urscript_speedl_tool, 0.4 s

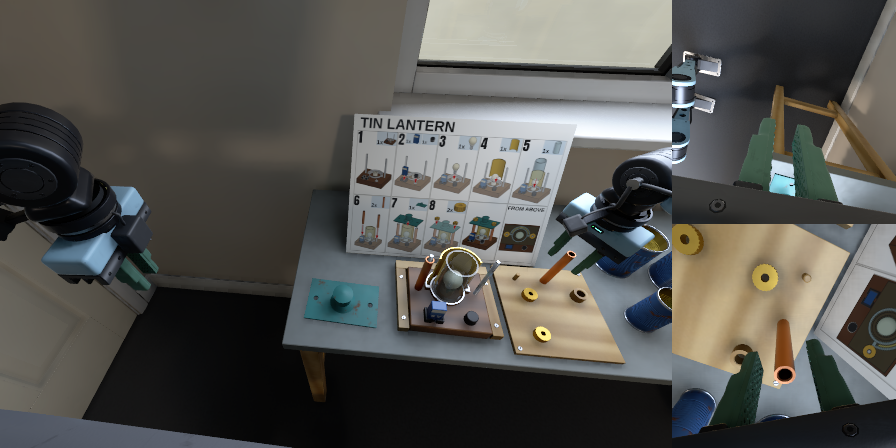R 441 485 322, 0 100 1, -52 -1 85, 38. L -273 375 222, -1 100 0, 3 0 100, 17. Base. Head 6 50. Camera 581, 0 77 64, 100 0 0

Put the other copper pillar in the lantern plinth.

speedl(in_tool([-0.001, 0.000, -0.002, 0.00, 0.00, 0.00]), a=5) # right
rq_move(255) # right
speedl(in_tool([0.000, 0.000, 0.000, 0.00, 0.00, 0.00]), a=5) # left
rq_move(216) # left
set_base([0.000, 0.000, 0.000])
set_head([0.00, 0.00])
